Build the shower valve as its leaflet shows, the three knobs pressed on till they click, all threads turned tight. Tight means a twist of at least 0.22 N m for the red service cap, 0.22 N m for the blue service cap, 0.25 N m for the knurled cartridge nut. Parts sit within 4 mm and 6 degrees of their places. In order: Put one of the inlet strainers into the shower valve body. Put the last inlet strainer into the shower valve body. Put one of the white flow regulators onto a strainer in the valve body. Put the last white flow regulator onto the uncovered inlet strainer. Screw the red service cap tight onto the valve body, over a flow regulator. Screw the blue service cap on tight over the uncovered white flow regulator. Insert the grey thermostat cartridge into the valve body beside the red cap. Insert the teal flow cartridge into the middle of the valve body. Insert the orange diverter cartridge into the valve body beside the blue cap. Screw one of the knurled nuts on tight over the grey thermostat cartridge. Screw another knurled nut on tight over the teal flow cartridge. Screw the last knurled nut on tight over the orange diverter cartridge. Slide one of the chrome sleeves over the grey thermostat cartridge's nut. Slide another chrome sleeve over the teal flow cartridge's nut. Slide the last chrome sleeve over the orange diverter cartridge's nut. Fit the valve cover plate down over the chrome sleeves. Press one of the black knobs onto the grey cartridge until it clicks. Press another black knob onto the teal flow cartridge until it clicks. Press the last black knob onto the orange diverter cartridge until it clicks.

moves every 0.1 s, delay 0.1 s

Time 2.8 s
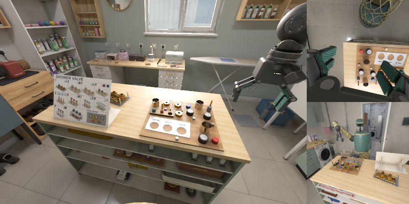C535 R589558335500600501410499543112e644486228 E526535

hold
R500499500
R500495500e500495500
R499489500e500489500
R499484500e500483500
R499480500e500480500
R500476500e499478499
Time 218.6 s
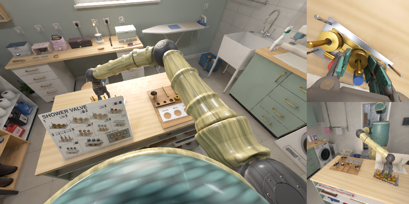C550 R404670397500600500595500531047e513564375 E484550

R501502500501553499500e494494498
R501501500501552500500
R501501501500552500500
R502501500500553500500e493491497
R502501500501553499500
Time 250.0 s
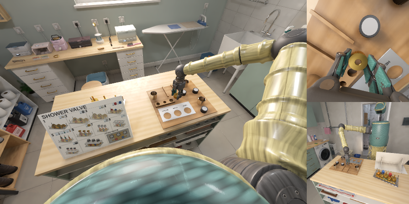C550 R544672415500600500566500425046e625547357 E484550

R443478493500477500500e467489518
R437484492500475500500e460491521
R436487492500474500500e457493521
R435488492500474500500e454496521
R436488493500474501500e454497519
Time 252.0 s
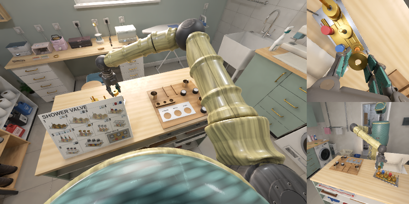C550 R427650399500600500568500573046e537547378 E484550

hold
R500499500
hold
hold
hold
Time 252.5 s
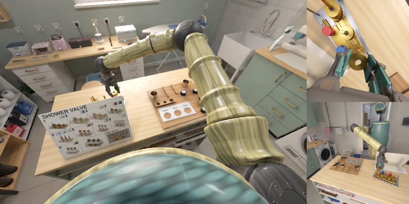C550 R426651399500600500567500574046e535547378 E484550

hold
hold
R501500500
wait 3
R499504500
R499508500
R500510500
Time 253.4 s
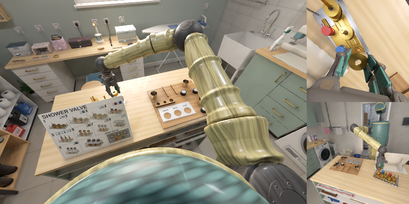C550 R426652399500600500567500574046e535548378 E484550

R500509500
R500508499
R500509499
R500512499e499510502
R499516500
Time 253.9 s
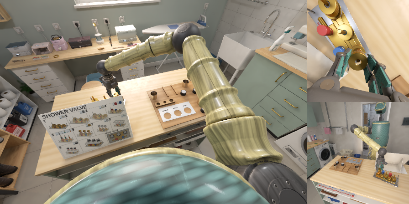C550 R426657399500600500567500574046e534550378 E484550

R500519500
R500521500
R499519500
R499517500
R500511499
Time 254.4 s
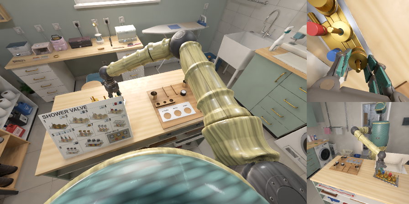C550 R425668399500600500567500574046e532557379 E484550

hold
hold
R501505499501521500500e492488497
R501505499501543500500e487481495
R500502500501552500500
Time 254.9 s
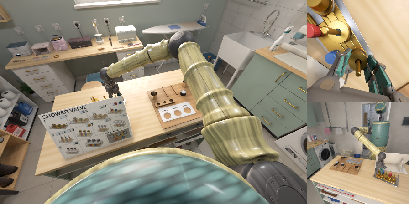C550 R425670399500600500575500566047e530556379 E484550

R500502500501553500500
R500502500501553500500e489488496
R500502500501553500500
R500501500501554500500e489488495
R500501500501555500500
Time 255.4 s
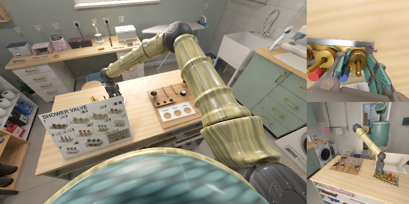C550 R425670399500600500597500476046e524547376 E484550

R500501500501555500500
R500501500501556500500e485485493
R500501500501555499500
R500501500501555499500
R500500500501555499500e482484490
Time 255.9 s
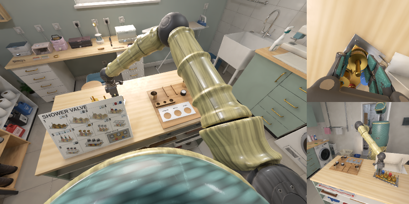C550 R425670399500600499530499405046e518540372 E484550

R500500500501555499500
R500500500501555499500
R500500500502555499500e477483486
R500500500502555499500
R500499501501555499500
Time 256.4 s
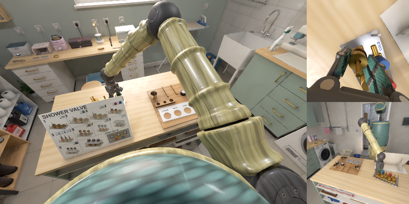C550 R425671399499600499434498425046e509531367 E484550

R500499501501552499500e478487485
R500499501501549499500e481490487
R500499501501548499500
R500499501501551499500e472488481
R499498501501554499500
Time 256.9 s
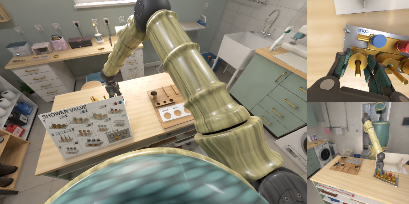C550 R425671398498600499401498511046e498524359 E484550

R499498501501554499500e471491479
R499498501501555499500
R499497501501555499500e471494478
R499497501500553499500
R499497501500550499500e477497482
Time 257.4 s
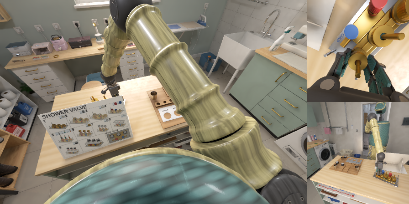C550 R426671398499600500457499590046e484520348 E484550

R499497502500545499500e484499488
R499497502500529500500
R499497502500511500500
hold
hold
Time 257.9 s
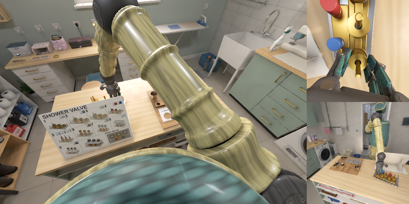C550 R426671398500600500520500598046e477519343 E484550

R499497502500499500510
hold
hold
R500500499
R500501499500489500500e507501506
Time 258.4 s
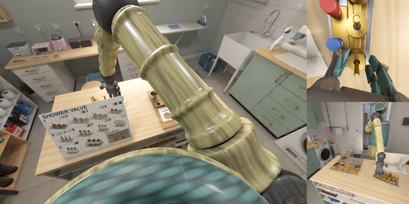C550 R425671399500600500519500598056e477519343 E484550

R500501499500468500500
R500500499500451500500
R501500500500445500500e528505522
R501500500499444500500
R500501500499445499500
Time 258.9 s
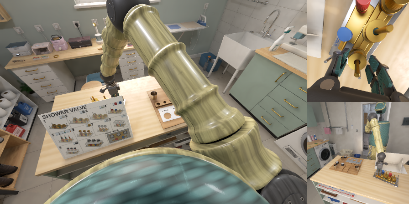C550 R425671399499600501458499591056e486520350 E484550

R500500500500445500500e527510521
R500500499499444500500
R500500499499444500500
R500501500499445500500e525515518
R500501499499445500500
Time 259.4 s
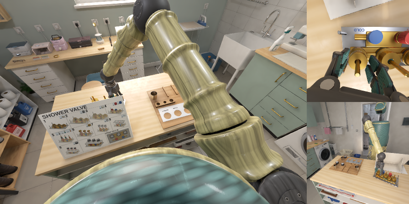C550 R425670399500600500400500510056e500526360 E484550

R500500500500445500500e524516516
R500500500500444500500
R500501500499444500500
R500501499499445500500e520517512
R500500499500445500500
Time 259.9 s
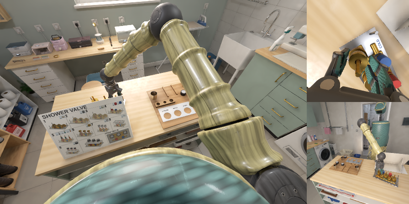C550 R425671399500600499441500419056e512534369 E484550

R500500499500445500500e517517510
R500500500499445500500
R500501500499445500500e515519509
R499500500499446500500
R500501499500447500500e511515506
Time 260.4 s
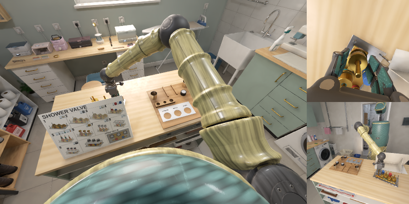C550 R425670399500600500539500408056e521543374 E484550

R499500499500447500500
R500501499499447500500e510514505
R500500500499447500500
R500500500500452500500e509512504
R500500499500471500500
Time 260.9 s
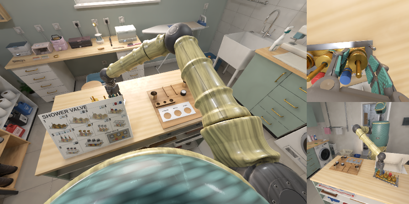C550 R425671399500600500598500482056e526550377 E484550

R500500499500490500500
hold
R500500500500500500482
hold
hold
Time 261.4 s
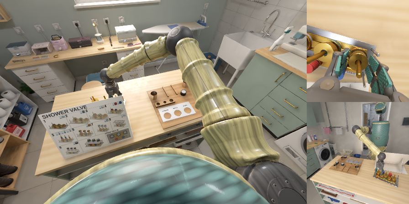C550 R425671399500600500600500508054e528552378 E484550

hold
R500500500500505500500
R500499500500524500500
R500499500501543500500e493490497
R500499500501552500500
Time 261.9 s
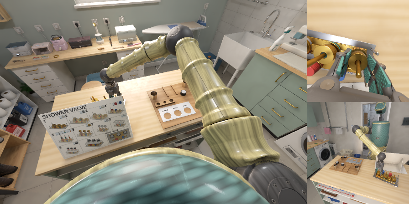C550 R425671399500600500600500493046e527551377 E484550

R500499500501552500500e491488496
R500499500501552500500
R500499500501552500500e489485494
R500499500501553500500
R500499500502553499500e487485493
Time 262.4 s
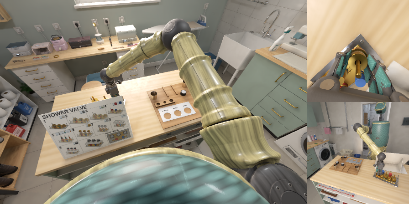C550 R425671399500600499551499414046e522545375 E484550

R500498500502553499500
R500498500502552499500
R500498500502552499500
R500498500502552499500e483482489
R500498500502552499500
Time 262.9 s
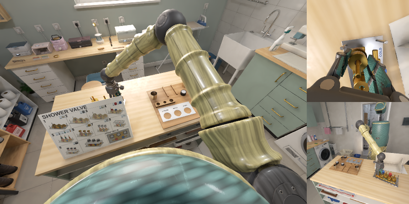C550 R425671399499600498457498410046e515537371 E484550

R500498500502552499500
R500497500502553499500
R500497500501553498500e475482483
R500497500501552498500
R500497501501552498500e473485482
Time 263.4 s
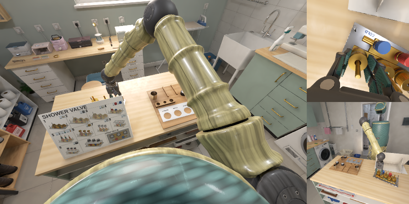C550 R426671399498600499401498485046e505529364 E484550

R500496501501552498500
R499496501501553498500e472487480
R499496501501553498500e472489479
R499496501500552498500
R499495501500552499500
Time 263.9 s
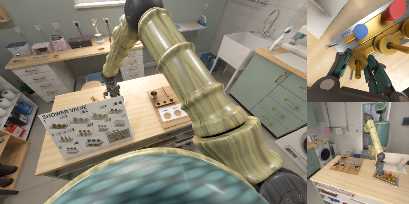C550 R425672398498600500433499574046e492522355 E484550

R499495501500552499500
R499495501500552499500e474495479
R499495501500547499500e479497482
R499495502500529500500
hold
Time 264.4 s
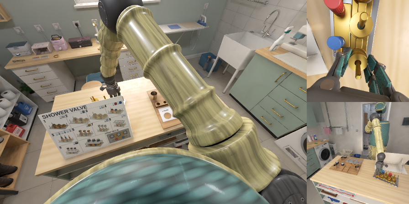C550 R426672398500600500521500598046e479520344 E484550

hold
R499494502500500500510
hold
R500497500500499500500
hold
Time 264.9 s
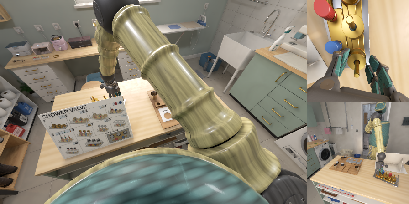C550 R425670399499600500530500595056e478519343 E484550

hold
R500501499500486500500
R500501499500465499500
R501501499499452499500
R501500500499448500500e528505523
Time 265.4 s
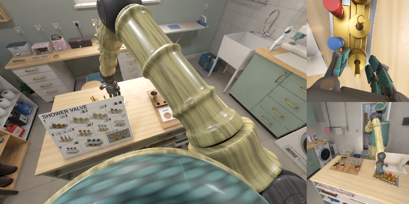C550 R425670399500600501506499600057e480519345 E484550

R500500500499448500500
R500500500500448500500
R500500499500448500500e526509520
R500500499499448500500
R501501500499448500500
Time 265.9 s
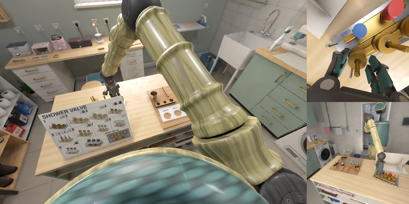C550 R425670399500600500420500560057e494522356 E484550

R500501500499448500500e524513517
R499500499499448500500
R500500499500448500500e523515516
R500500500500448500500
R500501500499448500500
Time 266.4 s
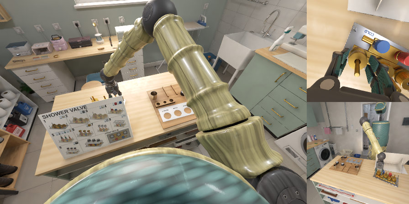C550 R425671399500600500405500468057e507530365 E484550

R500500500499448500500e520518513
R500501499499448500500
R500500499500447500500e517516510
R500500499500448500500
R500500500500448500500e514515508
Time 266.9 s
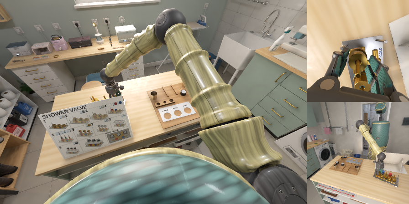C550 R425671399500600499474499404056e516538372 E484550

R500501500499448500500
R500500500499447500500e513516507
R500500499499448500500
R499500499500448500500e511515506
R499500499500448500500
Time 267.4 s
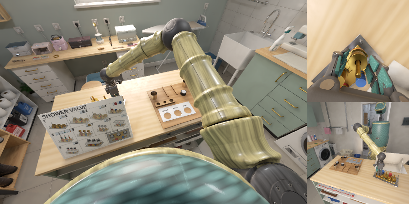C550 R425670399500600500565500424057e523546375 E484550

R500501500499448500500
R500500500499448500500e509513504
R500500499500461500500
R500500500500482500500
hold
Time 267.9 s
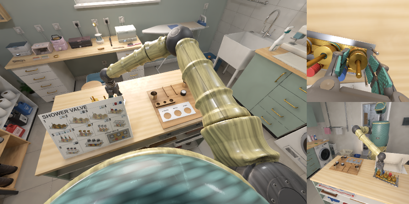C550 R425671399500600500600500504057e528553378 E484550

R499500499500500500482
hold
hold
hold
hold
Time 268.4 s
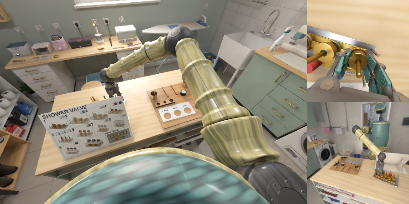C550 R425671399500600500600500508047e528553378 E484550

R500500500500514500500
R500499500500535500500e496494498
R500499500501548500500
R500499500501552500500e493487496
R500499500501553500500
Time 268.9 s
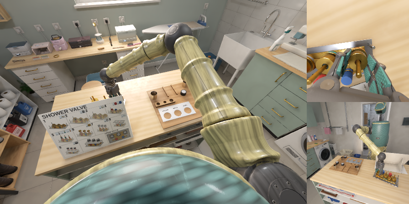C550 R425671399500600499590499457047e526550377 E484550

R500499500501553500500e491486495
R500499500502552500500
R500499500502552500500e489485494
R500499500502553500500
R500498500502552499500e486484492
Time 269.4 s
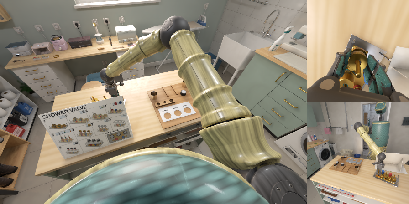C550 R425671399500600499514499401047e521544374 E484550

R500498500502552499500
R500498500502553499500
R500498500502552499500
R500498500502552499500e481482488
R500498500502553499500
